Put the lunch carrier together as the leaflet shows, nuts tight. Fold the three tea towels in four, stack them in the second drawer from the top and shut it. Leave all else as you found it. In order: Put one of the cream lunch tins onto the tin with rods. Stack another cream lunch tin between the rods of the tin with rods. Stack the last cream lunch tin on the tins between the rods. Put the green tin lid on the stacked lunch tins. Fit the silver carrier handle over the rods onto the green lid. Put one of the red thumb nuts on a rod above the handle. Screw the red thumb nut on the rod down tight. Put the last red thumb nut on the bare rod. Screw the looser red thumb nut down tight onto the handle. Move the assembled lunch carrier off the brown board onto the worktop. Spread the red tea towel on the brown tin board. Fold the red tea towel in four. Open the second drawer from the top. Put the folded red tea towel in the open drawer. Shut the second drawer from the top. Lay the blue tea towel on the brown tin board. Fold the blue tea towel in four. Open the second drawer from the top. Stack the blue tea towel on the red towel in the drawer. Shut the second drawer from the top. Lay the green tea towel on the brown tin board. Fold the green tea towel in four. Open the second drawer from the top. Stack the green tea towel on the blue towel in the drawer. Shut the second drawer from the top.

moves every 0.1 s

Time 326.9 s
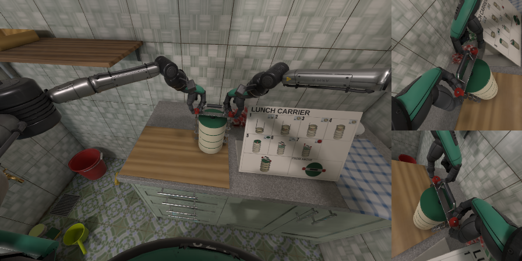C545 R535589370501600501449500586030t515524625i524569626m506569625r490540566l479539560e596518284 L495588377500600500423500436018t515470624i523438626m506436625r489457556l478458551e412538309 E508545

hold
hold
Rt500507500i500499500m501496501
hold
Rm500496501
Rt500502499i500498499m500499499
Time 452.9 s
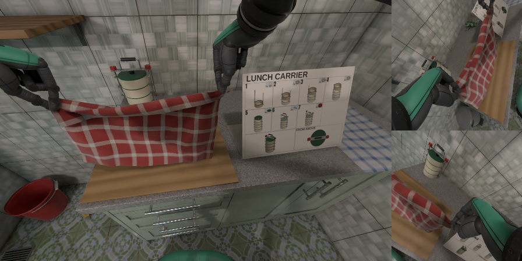C544 R512536330500600500478500598000t515540623i517554624m507545563r490543556l478542551e598510285 L418540317500600500445500416000t508454621i518450624m507454562r489457555l478458551e376502220 E500540

R497515512 L497515512
R497514513501501500500 L497515512500501500500
R497514514 L497514513
R497513515500501500500 L497512515
R498512516500501500500 L497512516501501500500
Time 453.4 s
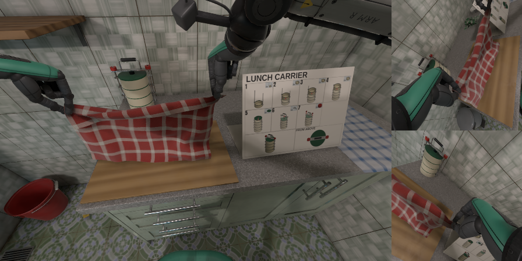C544 R510544338500600500480500598000t515540623i517554624m507545563r490543556l478542551e595513288 L416548325500600500444500417000t508454621i518450624m507454562r489457555l478458551e374505227 E500540

R498512516500501500500 L498512516
R498512515 L498512515e498505515
R498512515500501500500 L497511515500500500500e500501515
R498512515 L498511516
R497512515501501501500 L498512516
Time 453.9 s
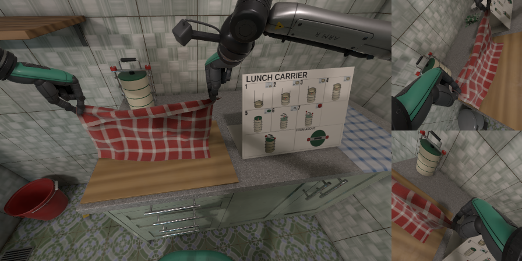C544 R509551346501600500481501598000t515540623i517554624m507545563r490543556l478542551e592516291 L415554333500600500443500418000t507454621i518451623m507454562r489457555l478458551e373507236 E500540

R498512516 L497512515500501500500t510488496i502512494
R498512516500501500500 L497512515t511484494i503516492
R498511516 L498512516t510488496i502512494
R498512515500501500500 L498512516501500500500t511485494i503515492
R498512515 L497511515t511481491i504518490
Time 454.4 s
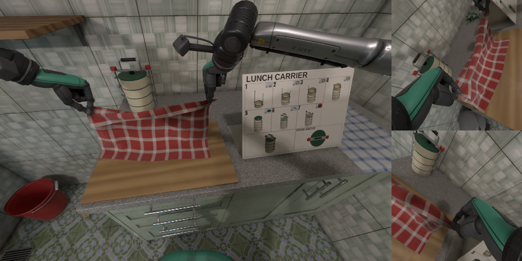C544 R508558355500600500483500599000t515540623i517554624m507545563r490543556l478542551e589519294 L414561342500600499442499419000t507453621i518453623m507454562r489457555l478458551e374506244 E500540

R498512515501501500500 L497511515t511478489i504521488
R498512516 L497512515t512475486i505523485
R498512516 L497512516500501500500t513474485i505520486
R497511515500501500500 L497512516t510482489i503510492m500501501
R498512515 L498512516t510483491i502509494
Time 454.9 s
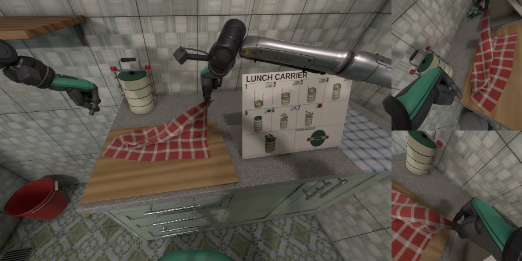C544 R507564363500600500485500599000t515540623i517554624m507545563r490543556l478542551e585522297 L412568350500600499441499420000t509443616i521468614m507454562r489457555l478458551e377505252 E500540

R498512515 L498512515t506517508i496479511m500503513r501503511l501503509
R498512516501501500500 L497512515t505515509i496481511
R497511515 L497511515501501500500i497484509
R498510513500501500500 L497510514
R498509511 L498509511t507505502i498492503m499500500r500500499l500500499
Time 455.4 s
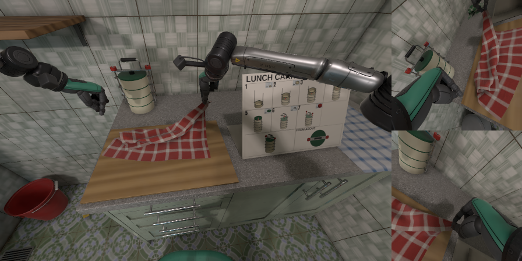C544 R506571371501600500486500599000t515540623i517554624m507545563r490543556l478542551e580525299 L411574359500600500440500420000t508450621i518459622m507457574r490460566l479461559e380506261 E500540

R499506508 L499506508i499494502m500500497r500500497l500500498
R500503504 Lt507503502i500494503l501500497
Lt506504502m500500497r500500497
R500499499 L500499499m500500497l500499498
R500499500 Lr500499498
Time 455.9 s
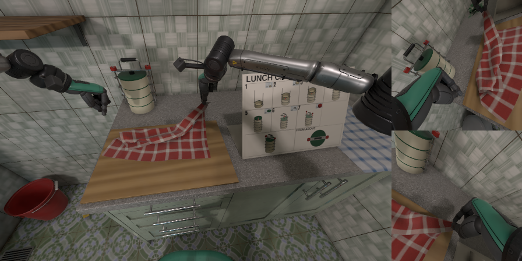C544 R505573374501600500486500599000t515540623i517554624m507545563r490543556l478542551e579526300 L411576361500600500440500420000t508450621i519458622m506456571r490460562l479461556e380507263 E500540

R500500500 Li501494502l500499499
Lt504507503i500491504m500501501r500500501l500500501
Lt504502501i501495502
Lt504502501m500501500r499500500
Lm500500499l500500499
L501500499t503502501i501496502m500500498
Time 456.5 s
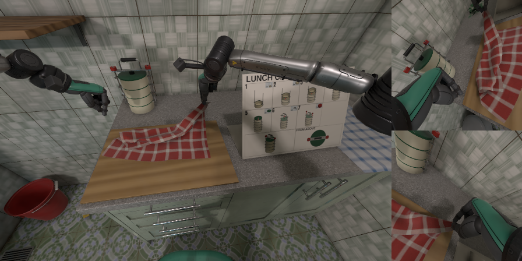C544 R505573374501600500486500599000t515540623i517554624m507545563r490543556l478542551e579526300 L411576361500600500440500420000t509450621i520457623m506457570r490459562l478460556e380507263 E500540

L502501498500498500500r500500499
L503502497500496500500t503503501i502496502m500500499l501500500
L505504494499494500500t502507502i501493503m500500502r500500502l501500501
L506506491499491500500t502510502i501491503m500501504r500499503l500500502
L508507490500489500500t502514502i500486503m500500505r500499503l500500503
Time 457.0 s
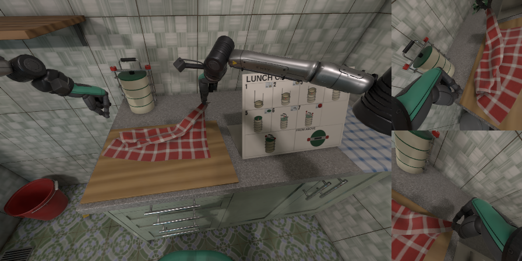C544 R505573374501600500486500599000t515540623i517554624m507545563r490543556l478542551e579526300 L412578358500600499447499415000t509455622i521452625m506457571r490459563l479460557e380505261 E500540

L509508490500489500500t502508501i500492502r500500502l500500502
L508508489499489501500t502509501i499490501
L508508489499488501500t502503501i498494500r500501501l500501501
L508508489499488500500t502506501i497489500r500501501
L508508489499488500500t501501500i497493500
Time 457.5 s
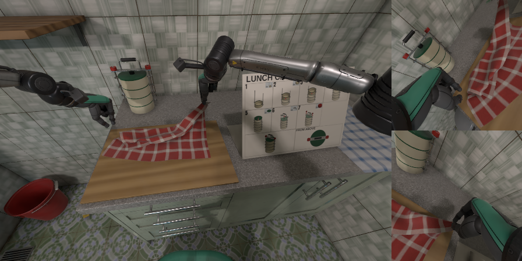C544 R505573374501600500486500599000t515540623i517554624m507545563r490543556l478542551e579526300 L417582353500600499467499406002t513467624i519443627m506456574r490460565l478461559e386493260 E500540

L508508489499488500500t501505500i497489499e528471508
L508508489499489500500t501500500i498499499l501500500e532472510
L507508489499490500500t501505500i498495499e531477510
L507507490499490500500t501502500i499499499e519487506
L508507489499489500500t501507501i499493500e505497501
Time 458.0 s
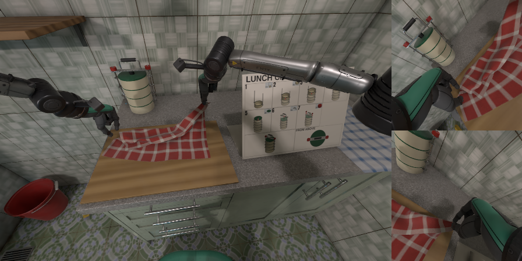C544 R505573374501600500486500599000t515540623i517554624m507545563r490543556l478542551e578526300 L421587347500600498486498401011t514471624i516435626m506456574r490460566l479461559e401481265 E500540

L508507489499489500500t501502501i499498500e492505497
L507507491499490500500t501506501i500494500
L505505493500491500500t501502500i500498500
L504504496500493500500t500504500i500496500e486512497
L503502497500496500500e489510498
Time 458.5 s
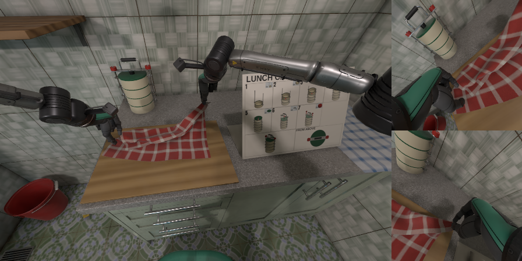C544 R505573374501600500486500599000t515540623i517554624m507545563r490543556l478542551e579526300 L424590343500600497503497400019t515477625i515430626m506456574r490460566l479461559e395485263 E500540

Le494505499
hold
hold
hold
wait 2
L501501501
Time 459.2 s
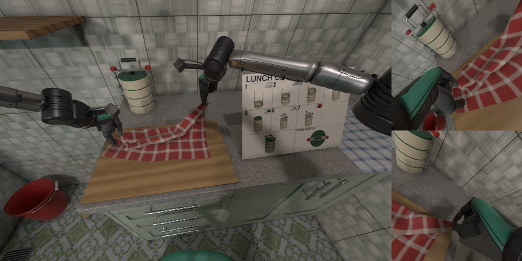C544 R505573374501600500486500599000t515540623i517554624m507545563r490543556l478542551e579526300 L424590343500600497505497400021t515478625i515428626m506456574r490460566l479461559e393487263 E500540

L502503502e494508502
L504506503501499500500e491513503
L505508505i500501500e491515506
L507510506501499500500e492518509
L508511507501498500500e492520510
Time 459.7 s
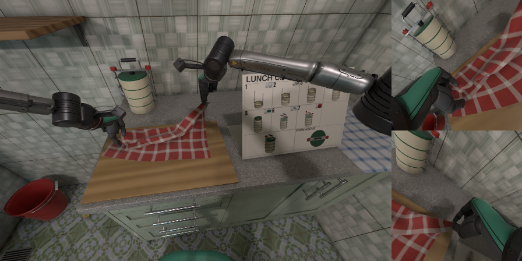C544 R505573374501600500486500599000t515540623i517554624m507545563r490543556l478542551e579526300 L427594345500600498506498400021t515479625i515428626m506456574r490460566l479461559e390493266 E500540

L507513505501498500500t500499500e495518510
L504511504e499512509
L502509503e500507507
L502508501
L501508500
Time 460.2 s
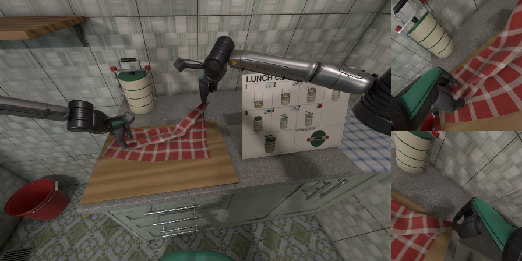C544 R505573374501600500486500599000t515540623i517554624m507545563r490543556l478542551e579526300 L429600347500600499508499400020t515478625i515429626m506456574r490460566l479461559e389499270 E500540

L500509499500499500500
L500507500
L500506500
L500504500
hold
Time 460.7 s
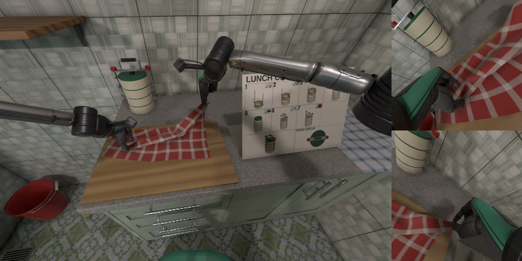C544 R505573374501600500486500599000t515540623i517554624m507545563r490543556l478542551e579526300 L429604347500600499508499400020t515478625i515429626m506456574r490460566l479461559e388502272 E500540

L500501499
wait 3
Lt500498500i499501500
Lt500494499i500506499
Lt500497500i500503500
Lt500495499i500506499
